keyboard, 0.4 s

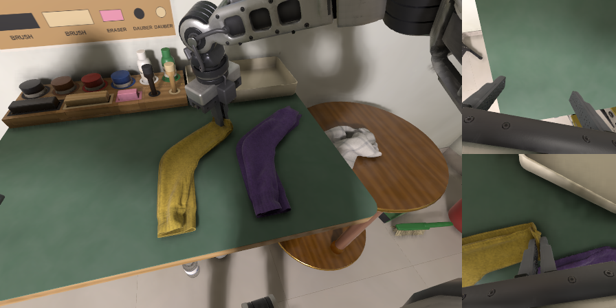R -22 338 416, 11 99 11, 67 -16 73, 6. L -378 260 161, 4 97 25, 99 0 -15, 110. Base. Head -15 48. Camera 1149, 0 74 67, 100 0 0

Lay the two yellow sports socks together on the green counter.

R> a4 r5 s4 i6 l5
